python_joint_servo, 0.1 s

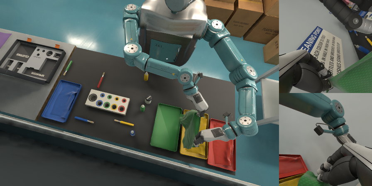R joints 102 -11 -86 70 51 -50 62, 536 250 278, 18 34 -92, 76 55 35, 0, tips 15 40 125, 22 49 125, 3 47 126. L joints 92 40 -67 53 121 -59 -74, 691 247 277, 42 -24 -88, -28 89 -37, 0, tips 13 -40 125, 24 -48 125, 4 -48 125. Torso joints 283. Base. Camera 805 -18 1003, -38 -8 -92, -24 97 2
right.servo_j([1.772, -0.194, -1.507, 1.225, 0.884, -0.873, 1.076])
right.gripper.move(0.000)
right.move_thumb(0.015, 0.040, 0.125)
right.move_index(0.022, 0.049, 0.125)
right.move_middle(0.003, 0.047, 0.126)
left.servo_j([1.604, 0.698, -1.170, 0.926, 2.106, -1.035, -1.289])
left.gripper.move(0.000)
left.move_thumb(0.013, -0.040, 0.125)
left.move_index(0.024, -0.048, 0.125)
left.move_middle(0.004, -0.048, 0.125)
torso.move(0.283)
base.move(0.000, 0.000, 0.000)

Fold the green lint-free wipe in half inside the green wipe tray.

right.servo_j([1.772, -0.193, -1.507, 1.231, 0.887, -0.875, 1.076])
right.move_thumb(0.018, 0.062, 0.117)
right.move_index(0.019, 0.037, 0.120)
right.move_middle(0.005, 0.040, 0.122)
left.servo_j([1.602, 0.694, -1.170, 0.922, 2.107, -1.032, -1.291])
left.move_thumb(0.017, -0.060, 0.117)
left.move_index(0.019, -0.036, 0.119)
left.move_middle(0.005, -0.042, 0.122)
